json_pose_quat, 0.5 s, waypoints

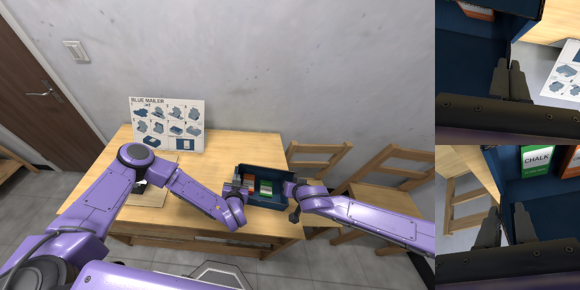R 477 -231 140, 62 -3 -78, 5 100 1, 24. L 487 -15 127, 90 -3 -43, 3 100 -1, 6. Base. Head 9 48. Camera 128 12 733, 66 10 -74, 16 -99 0
{"right": {"position": [0.477, -0.231, 0.140], "rotation": [0.330, 0.027, 0.944, -0.004], "gripper": 0.024}, "left": {"position": [0.487, -0.015, 0.127], "rotation": [0.536, 0.008, 0.844, -0.011], "gripper": 0.006}, "base": [0.000, 0.000, 0.000], "head": [0.157, 0.839]}

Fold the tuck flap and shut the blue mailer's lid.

{"right": {"position": [0.430, -0.216, 0.214], "rotation": [0.171, -0.132, 0.976, -0.026]}, "left": {"position": [0.487, -0.015, 0.126], "rotation": [0.537, 0.008, 0.844, -0.009], "gripper": 0.005}}
